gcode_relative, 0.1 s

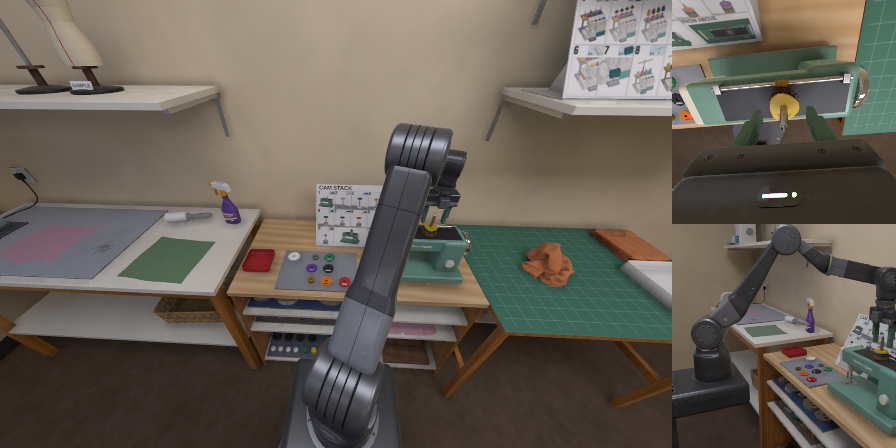R 613 -314 273, 0 0 -100, 1 -100 0, 63. Base. Camera -81 4 776, 79 5 -62, 7 -100 0

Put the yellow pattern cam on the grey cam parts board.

G91 G1 X0.0 Y0.4 Z-7.0
